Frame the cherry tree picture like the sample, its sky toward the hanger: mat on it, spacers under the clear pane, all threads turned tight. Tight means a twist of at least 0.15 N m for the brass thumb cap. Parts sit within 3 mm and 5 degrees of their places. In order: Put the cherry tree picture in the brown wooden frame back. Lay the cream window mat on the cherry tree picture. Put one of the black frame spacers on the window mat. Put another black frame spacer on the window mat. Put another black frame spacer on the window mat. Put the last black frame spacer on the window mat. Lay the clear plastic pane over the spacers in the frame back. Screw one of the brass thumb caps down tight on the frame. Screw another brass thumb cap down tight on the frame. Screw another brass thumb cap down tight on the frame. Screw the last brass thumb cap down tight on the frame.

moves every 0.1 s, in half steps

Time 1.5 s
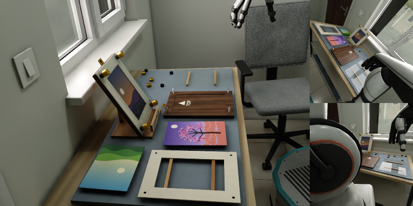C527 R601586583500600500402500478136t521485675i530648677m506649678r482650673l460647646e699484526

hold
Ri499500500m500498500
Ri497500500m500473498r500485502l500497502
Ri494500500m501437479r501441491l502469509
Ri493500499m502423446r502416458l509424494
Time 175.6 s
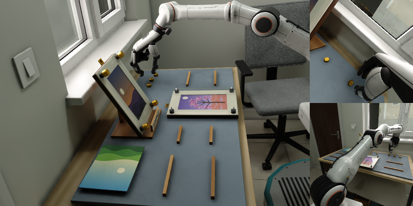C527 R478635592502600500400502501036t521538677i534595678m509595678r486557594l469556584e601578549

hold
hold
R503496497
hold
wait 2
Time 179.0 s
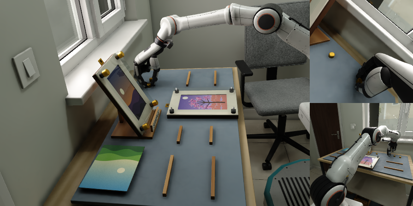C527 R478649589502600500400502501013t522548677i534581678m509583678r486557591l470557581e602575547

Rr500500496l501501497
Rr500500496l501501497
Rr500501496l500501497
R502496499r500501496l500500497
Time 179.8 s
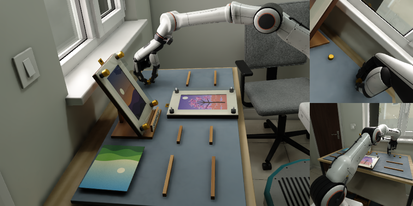C527 R478643589502600500400502501013t522548677i534581678m509583678r486559582l469559574e603574547

R509414490502490499500r499502498
R519428481500476500500
R535458466500454500500
R548486451499436498500m499492496r500502499
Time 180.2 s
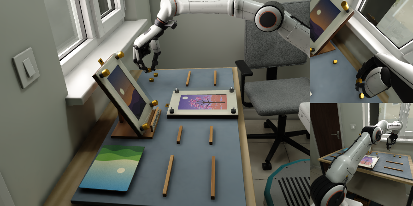C527 R482628585501600501402501482013t521548677i534581678m509583678r485560580l469559573e604572547

R554500444499428498500
R558500443497424499500
R558500443497422497500
R556500444497424497500
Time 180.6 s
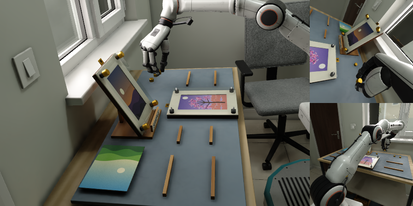C527 R493627573500600503426502433013t522548677i534581678m509583678r486561580l469559572e605572548

R556502442497424497500
R558502441498424494500
R554502444498430494500
R550502450498436494500
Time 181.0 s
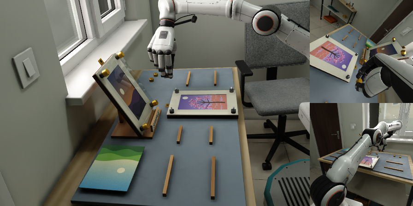C527 R504627561498600503473502404013t522548677i534581678m509583678r486561580l469559572e601577547

R539504461498452494500
R527508473498470494500
R516512486498484494500
R508516493
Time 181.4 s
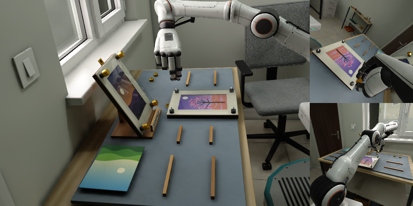C527 R509628556499600502498502400013t522548677i534581678m509583678r486561580l469559572e599579545

R506512498
hold
hold
hold
hold
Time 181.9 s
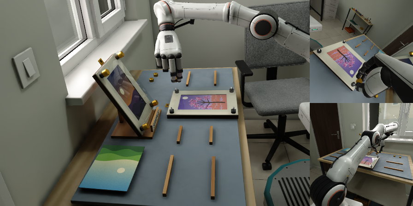C527 R510630556500600502499502400013t522548677i534581678m509583678r486561580l469559572e598580546

hold
R503514497
R503528497
R502532499
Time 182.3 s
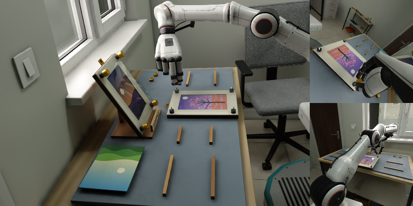C527 R510634555500600502499502400013t522548677i534581678m509583678r486561580l469559572e599578545

R502526499
R502520499
R502512499
R502510499
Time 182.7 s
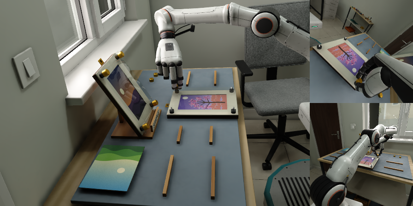C527 R510638555500600502499502400013t522548677i534581678m509583678r486561580l469559572e599578545

R502510499
hold
hold
R502502499500526500500
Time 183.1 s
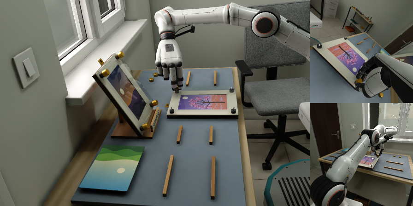C527 R510639555500600502496502400013t521548677i534580678m509582677r486561580l469559572e599577545

R501502497500552500500
R501502497499564503500
R501502497499574503500
R501502497501582502500
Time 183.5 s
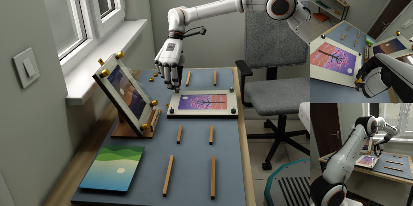C527 R510639555502600501448502415013t521548677i534580678m509583677r486561580l469559572e611561541

R501502497501584502500
R501500497501586504500
R501500497501580504500
R501502497501572504500
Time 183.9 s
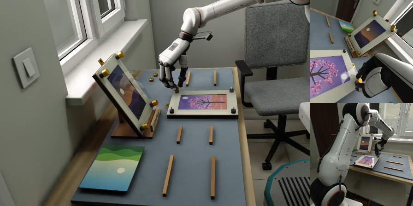C527 R510639555503600500408503460013t521548677i534580678m509583677r486561580l469559572e626548533

R501500497501566504500
R501500497503558501500
R501502497503552501500
R501502497503548501500
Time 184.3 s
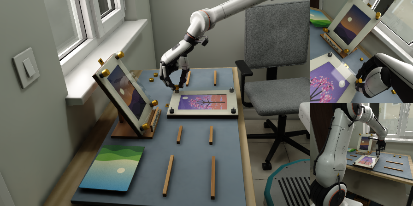C527 R510639555502600499400502502013t521548677i534581678m509583677r486561580l469559572e634543527

R501502497503546501500
R499502498502544499500
R499502498502544499500
R501502497502544499500
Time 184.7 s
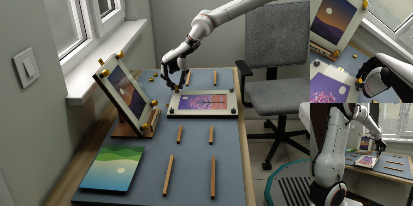C527 R509639555502600499406502535013t521548677i534580678m509583677r486561580l469559572e636541523

R501502497502544499500
R499502498502548499500
R499502498502556499500
R499502498502566499500t504516495i499494498m500493497
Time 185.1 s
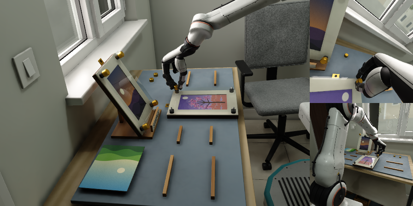C527 R509639555501600498427502568013t520548676i534580678m509583678r486561580l469559572e634542520

R500502500502574499500
R500502500501582497500
R498502501501588497500
R498502501501590497500
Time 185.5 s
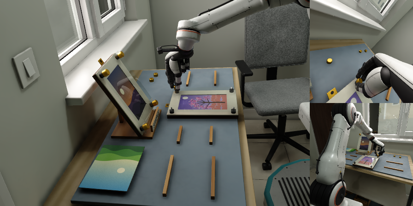C527 R509639555500600498481502598013t522548676i534581678m509583677r486561580l469559572e623547518

R500502500501590497500
R500502500499584498500
R501502502499578498500
R501502502499574498500
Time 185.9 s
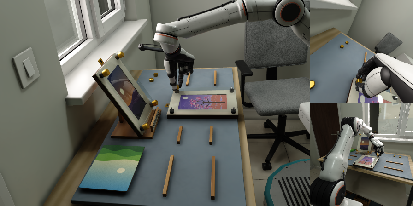C527 R509639555498600499542502591013t522548676i534581678m509583678r486561580l469559572e606561517

R501502502499566498500
R501500502499558498500
R501502502499542498500
hold
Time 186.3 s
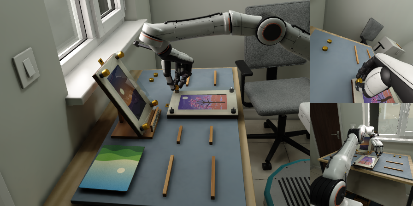C527 R509639555499600499571501570013t521548676i534581678m509584678r486561580l469559572e594577520

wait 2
Rt502511497i499496499m500494498
Rt500503499i500499499m500498499
Rt500499500i500501500m500501500
Rt500499500i500501500m500502500
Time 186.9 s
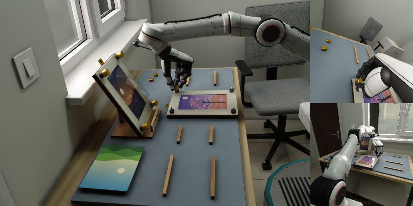C527 R509639556499600499571501570015t521547676i534582678m509585678r486561580l469559572e593578520

Rt500498500i500502500m500502500
R502500499t500498500i500503500m500502500
Rt500495500i500507500m500505500r500499502l500499502
Rt500496500i500507500r500497505l500498505
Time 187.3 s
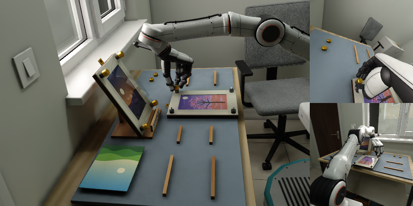C527 R509640556499600499571501570024t521543676i534587678m509589678r486561581l469559573e593578520

Rt500499500m500503500r500495507l501496506
Rr500498508l501498507
R503498501500496500500i499500500
R502496499500476500500r500500506l500501504
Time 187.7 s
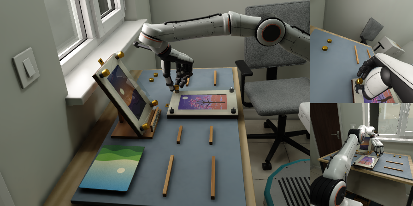C527 R509640556499600499569501573026t521543676i534590678m509591678r486558590l469556581e593577520

R503492497500454500500r500500503l501500502
R505490496501442502500r500500503l501500502
R504494499501434502500r500500502l501500502
R504496499501426502500l500500502
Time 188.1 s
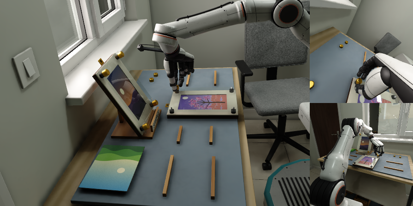C527 R509639555501600498529501596026t521543676i533590678m509591678r486557594l470556584e605562517

R504496499501422502500
R502494499499418503500
R502496499499414503500
R504496501501410502500
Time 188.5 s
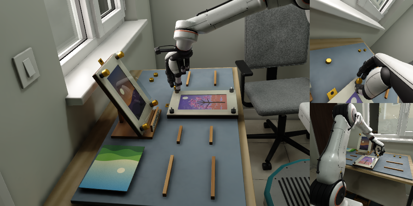C527 R509639555502600498467503595026t521543676i533590678m509591678r486557594l469556585e621548517

R504496501501410504500
R503494501499420504500
R503496501499430503500
R503496501499440503500
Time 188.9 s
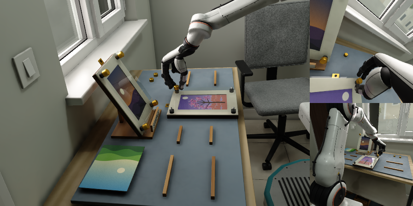C527 R510639555503600499421503561026t521543676i533590678m509591678r486557594l469556585e633542520

R503496503499448504500
R503496503499452504500
R503496503499454503500
R501496504498456501500
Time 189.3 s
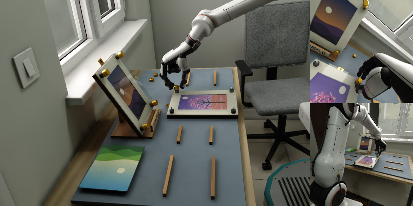C527 R510639555503600500404502529026t521543676i533590678m509591678r486557594l469556585e636541523

R501496502498456501500
R503498501498456501500
R503498501499454503500
R503498501499452503500
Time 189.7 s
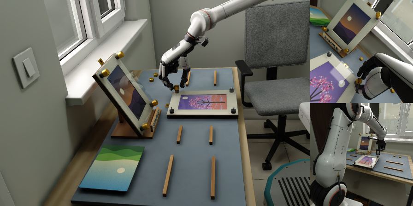C527 R510639555502600501400502495026t521543676i533590678m509591678r486557594l469556585e634542526

R501496502498448501500
R501498502497442499500
R501498502498436501500
R503498501498426501500
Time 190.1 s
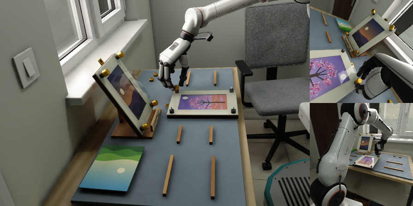C527 R510639555501600502413502451026t521543676i533590678m509591678r486557594l469556585e628547532

R503498501497420499500
R501500502497418499500
R501500502497418499500
R503500501497420497500
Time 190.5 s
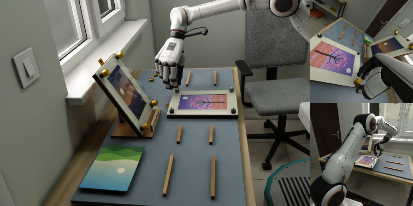C527 R509639556499600502457502410026t521543676i533590678m509591678r486557594l469556585e614559540

R502502499499426496500
R502504499499434496500
R501502497499452496500t500505500i500495500m500495500
R501502497499476496500
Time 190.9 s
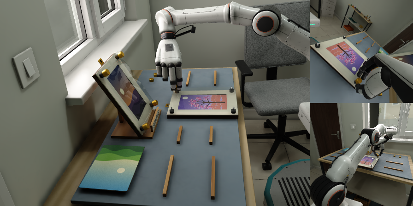C527 R509639555499600502498502400021t521545677i533587678m509588678r486557594l469556585e600576545

Ri500495500m500495500
Rt500499500i500495500m500495500
Ri501500500m500495500
Ri500501500m500495500
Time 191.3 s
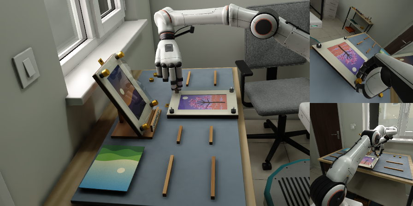C527 R509639555500600501499501400017t521545677i534584678m509583678r486557594l469556585e599579545

Rt501504499i500498499m500500499
Rt501509498i499495499m500499499r500500497l501500497
Rt501507499r500500496l501501496
Rt501506499m500498499r500500496
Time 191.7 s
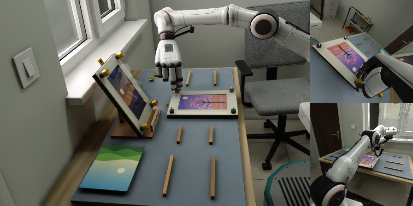C527 R509640555500600501499501400015t521547677i534584678m509583678r486557591l470557582e599579545

R502498499500514500500t501507499i499496499m500497499r500500496l501501496
R502498499500538500500t501508497i499495498m500496498r500500496
R504498501501556502500t501509497r500500496l501501497
R504498499501568502500t502510497i499494498m500495498r500501496l500501497
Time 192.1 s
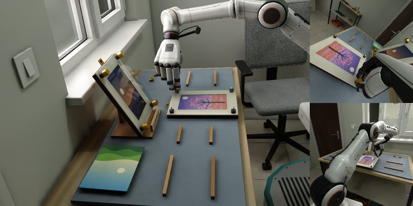C527 R509640555502600502468502405014t520547676i534583678m509583677r486557586l470558578e605569544

R502496499501578502500t503512497r500501496l500501497
R502496499501580504500r500501496l500501497
R504496499501582504500r499501496l500501497
R504496499501584504500i499494498l500501497
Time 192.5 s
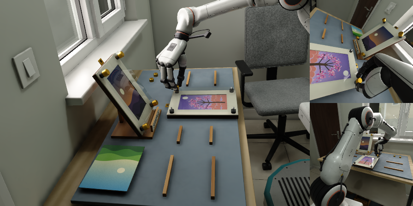C527 R510640555503600501420503440014t520548676i534583678m509582677r486558581l469559574e620553537

R504496499501578504500
R503496497501568504500t502511497m499495498r500502499l500500499
R503496497501562504500
R503496497503556501500
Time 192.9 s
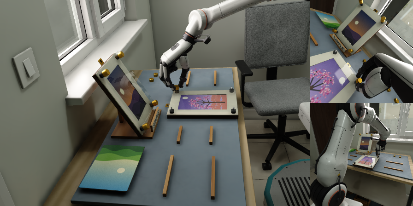C527 R510640555502600499401502487014t520548676i534583678m509582678r486560580l469559572e631544529

R501496497503552501500r499502499
R501498497503550501500
R501498497503546501500
R501496497502542499500
